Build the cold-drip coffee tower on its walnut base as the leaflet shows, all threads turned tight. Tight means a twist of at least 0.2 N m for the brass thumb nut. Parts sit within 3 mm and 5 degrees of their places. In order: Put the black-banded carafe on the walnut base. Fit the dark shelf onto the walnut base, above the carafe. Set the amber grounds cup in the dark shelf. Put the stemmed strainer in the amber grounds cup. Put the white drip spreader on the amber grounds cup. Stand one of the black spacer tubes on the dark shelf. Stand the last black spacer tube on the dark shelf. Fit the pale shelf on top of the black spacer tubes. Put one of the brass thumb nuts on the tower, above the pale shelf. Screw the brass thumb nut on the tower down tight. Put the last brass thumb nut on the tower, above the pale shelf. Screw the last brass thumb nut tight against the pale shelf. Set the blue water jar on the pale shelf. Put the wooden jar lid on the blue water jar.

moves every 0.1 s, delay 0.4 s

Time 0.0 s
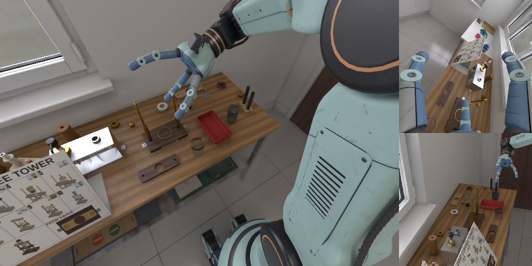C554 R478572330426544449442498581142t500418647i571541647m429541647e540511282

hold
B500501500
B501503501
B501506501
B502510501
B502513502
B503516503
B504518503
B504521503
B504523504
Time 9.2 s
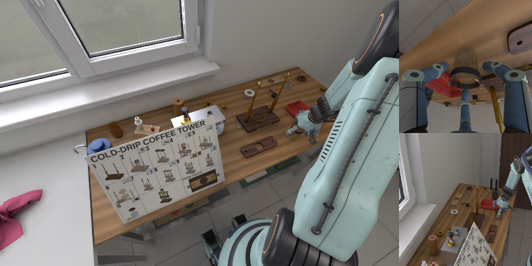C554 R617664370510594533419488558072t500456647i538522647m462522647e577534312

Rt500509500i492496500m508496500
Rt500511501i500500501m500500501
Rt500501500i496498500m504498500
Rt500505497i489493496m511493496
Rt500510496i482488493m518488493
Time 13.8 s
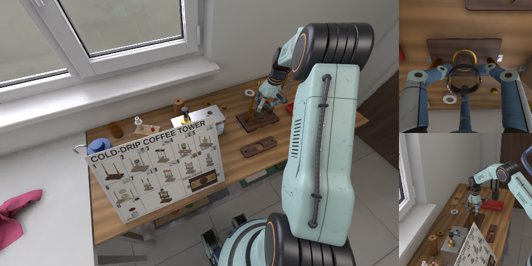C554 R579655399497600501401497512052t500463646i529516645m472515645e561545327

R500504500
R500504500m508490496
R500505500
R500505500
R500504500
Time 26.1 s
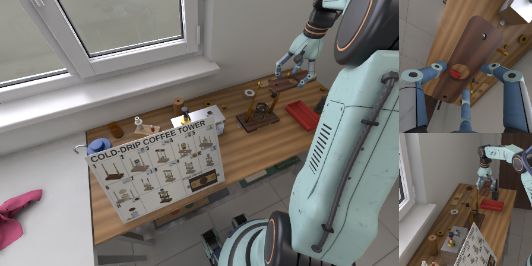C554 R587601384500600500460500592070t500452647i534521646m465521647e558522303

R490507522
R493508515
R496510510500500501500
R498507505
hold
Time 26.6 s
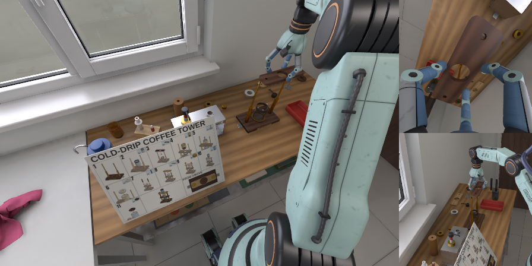C554 R580604399500600499460501592070t500452647i533521646m465521647e558532315

R500500499
hold
hold
R500501500
R501503500
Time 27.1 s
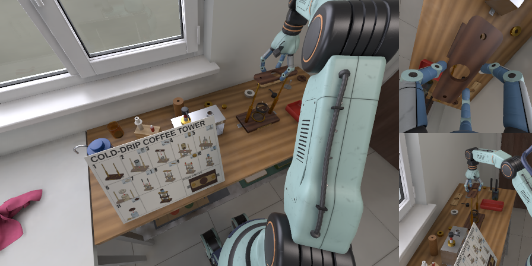C554 R578608403500600499460501592070t500452647i533521646m465521647e559535318

R501504500
R500504500
R500504500
R500504500
R500505500
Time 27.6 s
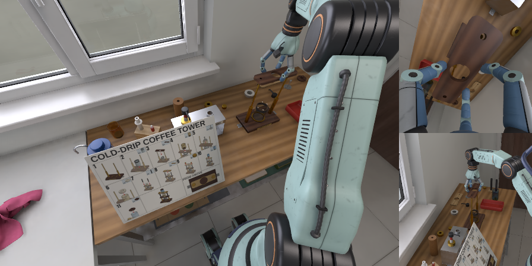C554 R579608403500600499460500592070t500452647i533521646m465521647e559535318

R500505500
hold
hold
hold
R500509499
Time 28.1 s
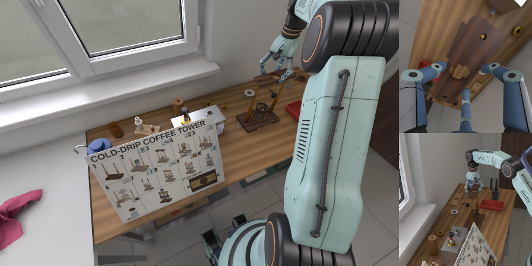C554 R579611403500600499460500592070t500452647i533521646m465521647e559535319

R500520500
R500527500
R500530500
R500530500
R500531500
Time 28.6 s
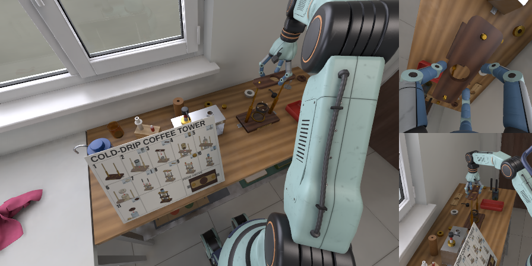C554 R579616403500600499460500592070t500452647i533521646m465521647e559536319

R500531499
R500530500
R500531500
R500530500
R500526500
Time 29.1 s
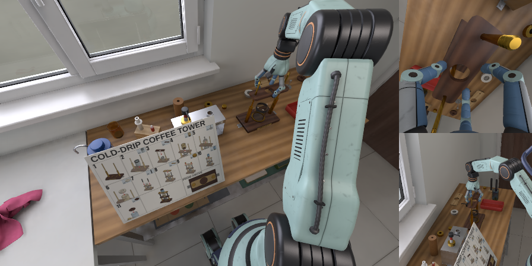C554 R578632402500600499460500592070t500452647i533521646m465521647e559540323

R500519500
R500510499
Ri500491499m501492498
hold
hold
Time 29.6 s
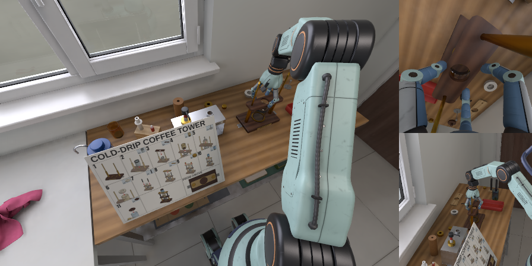C554 R578646402500600500460500592070t500452647i533521646m465521647e560544326

R500500501
hold
hold
hold
R500500500
hold
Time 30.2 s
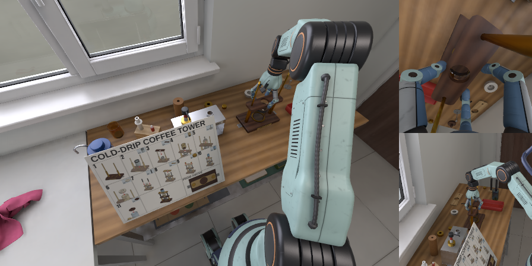C554 R579647403500600499460501592070t500452647i533521646m465521646e560545327

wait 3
R500502500t500507499i500496500m501496500
R500504499t500501500i499500500m501500500
R500505499t500498500i502501500m498501500
Rt500496500i504502500m496502500
Rt500492500i512505500m489505500
Rt500493500i512505501m489505501
Rt500499500m492503501
Rt500503500i503501500m497501501
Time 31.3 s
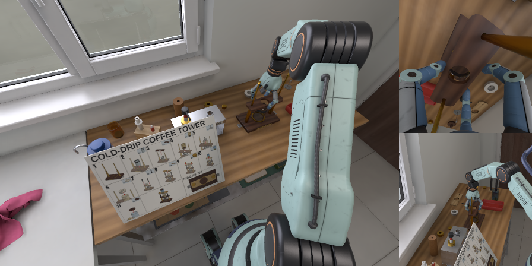C554 R579648402500600499460500592072t500450647i534522646m465522646e560545327

Ri501500500
hold
hold
R498490498
R494480496502499500500t500505500i496497500m504498500
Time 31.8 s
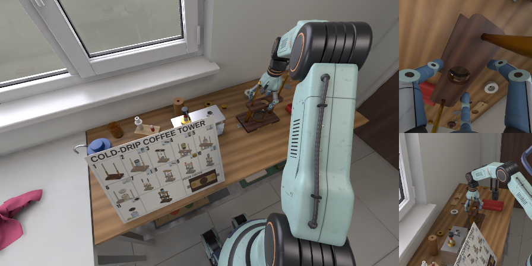C554 R578648402500600499460500592091t500446647i546527647m454527647e560545327

R487473493504497500500t500504500m504497500
R481470490505495500500t500504500i497498500m503498500
R477468488505495500500t500503500i496498500m504497500
R475468486506495500500t500501500i499500500m501500500
R470463484508493500500
R464457481509492500500
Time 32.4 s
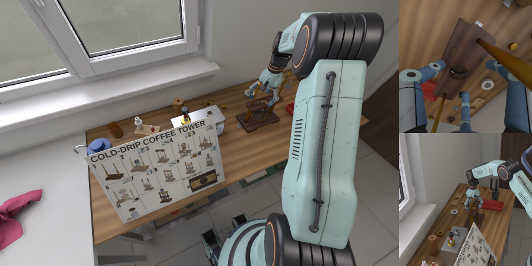C554 R576641401500600502458498591085t500450647i543525647m457525647e558539322

R458456480508490499500i501500500m499500500
R453459481508487499500
R449468483507484499500
R444474484506481498500
R440482487505478497500
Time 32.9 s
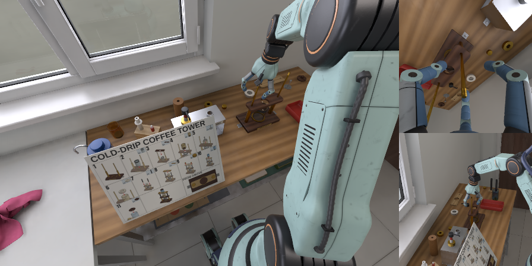C554 R558618392499598518446484583080t500452647i541524647m459524647e547519299

R438490488504475496500
R436498490503473496500
R436503493503472496500
R437508494502472496500
R438511495502472496500
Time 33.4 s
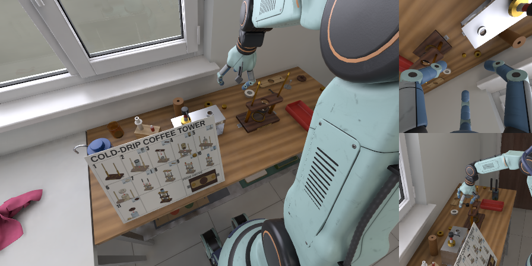C554 R531603385496596529423478560081t500452647i542524647m458524647e542512285

R437514495502473496500
R437516495502474496500
R437518495503475496500
R438519495503477497500
R439520495503479497500
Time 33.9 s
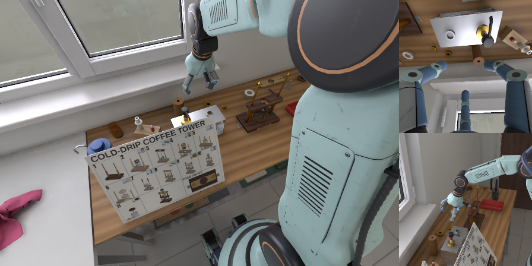C554 R492606380488595530401486507081t500452647i542524647m458524647e532515288

R439523494503481497500
R440525493503483498500
R441527493503485498500
R442529493504488498500
R443530493503490499500
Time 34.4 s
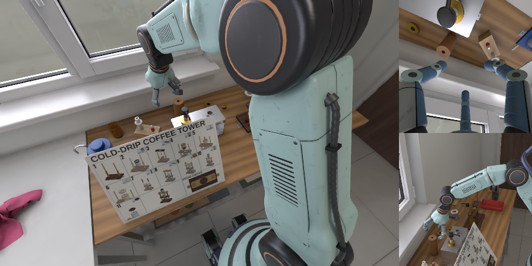C554 R458617377484595528407495464081t500452647i542524647m458524647e517524297

R445530494503491499500
R449530495503492499500
R457527495503494499500
R465523496502495499500
R471521497502495500500
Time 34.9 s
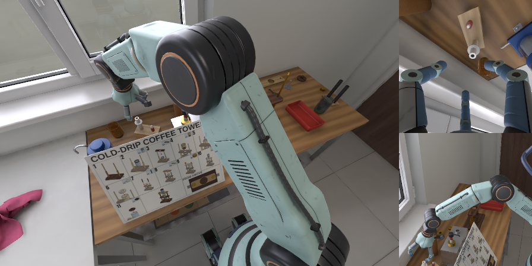C554 R429630373481594528418501443081t500452647i542524647m458524647e501537302

R475520499502496500500
R482519500501498500500
R490517501500499500500
R496509501
hold
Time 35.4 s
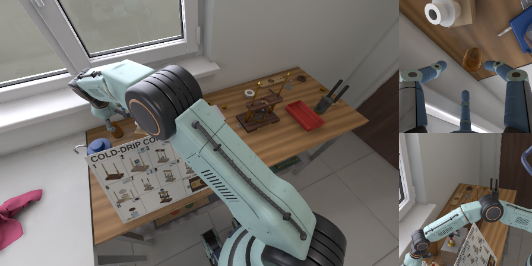C554 R405646370480593530426506433081t500452647i542524647m458524647e484559304

R500500500
hold
hold
hold
hold
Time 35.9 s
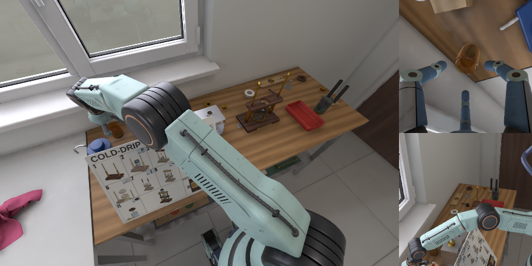C554 R401651370480593530427506432081t500452647i542524647m458524647e481564305

R501508502
R501518504
R499525504
R498527504t500505500i496498500m504498500
R498524503
R498518503t500505500i496498500m504498500
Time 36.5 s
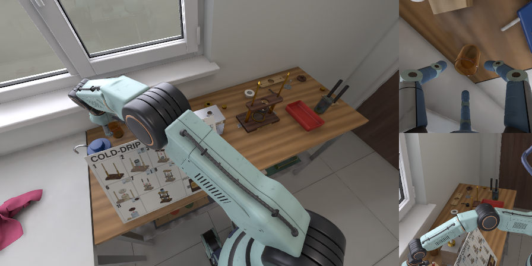C554 R401654371480593530427506432081t500452647i542524647m458524647e481564305

R499510502t500505500i496497500m505497500
Rt500501500i499499500m501499500
R500500500t500505499i494497499m506497499
Rt500505500i496498500m504498500
Rt500512500i489494500m511494500
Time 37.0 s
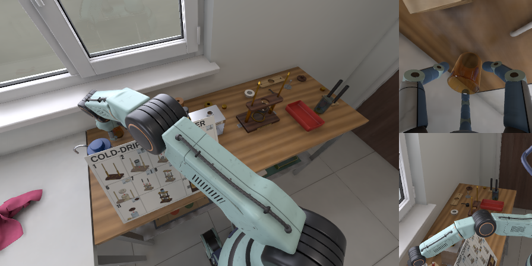C554 R400666373480593530427506432072t500457647i538522647m462522647e479573307

Rt500511500i490494500m510494500
Rt500504500i496498500m504498500
Rt500503498i495497498m506497498
R500501500t500508497i489493496m511493496
Rt500511496i485491494m515491494
